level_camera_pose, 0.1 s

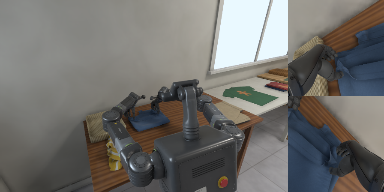R 73 657 1109, 6 99 -9, -52 11 84, 53, tips 15 13 124, 20 81 125, 4 80 125, -13 80 122, -28 83 109. L -135 656 1038, 6 99 -9, 59 -11 -80, 53, tips 15 -12 124, 21 -81 126, 4 -80 126, -13 -80 122, -28 -82 110. Base. Camera 701, -2 41 91, 100 5 0
R518664527506599491448511584053t500500500i500500500m500500500r500500500l500500500 L466664509506599491559489420053t500500500i500500500m500500500r500500500l500500500 B500500500

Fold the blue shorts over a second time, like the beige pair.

R518664528504600494447507585053t500500499r500501500l500499500 L466663511504600495559493419052t500499500r500499500l501499500
